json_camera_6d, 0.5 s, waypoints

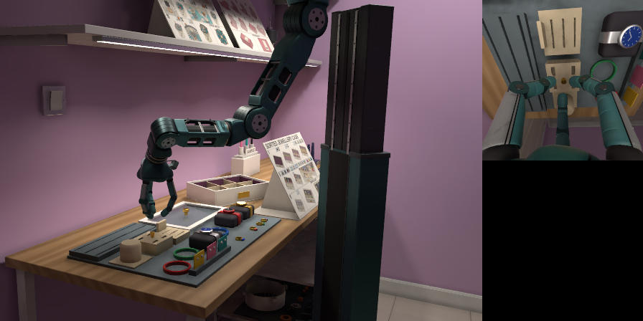R -241 144 1319, -2 98 18, 54 16 -83, 27, tips 0 -21 153, 19 11 153, -19 11 153. Base. Camera 489, 2 -98 -17
{"arm": {"position": [-0.241, 0.144, 1.319], "rotation": [0.844, -0.079, 0.530, 0.535, 0.164, -0.829], "gripper": 0.027, "thumb": [0.000, -0.021, 0.153], "index": [0.019, 0.011, 0.153], "middle": [-0.019, 0.011, 0.153]}, "base": [0.000, 0.000, 0.000]}

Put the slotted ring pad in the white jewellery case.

{"arm": {"position": [-0.248, 0.176, 1.309], "rotation": [0.811, -0.083, 0.579, 0.584, 0.155, -0.796], "gripper": 0.027, "thumb": [0.000, -0.021, 0.153], "index": [0.019, 0.011, 0.153], "middle": [-0.020, 0.011, 0.153]}, "base": [0.000, 0.000, 0.000]}
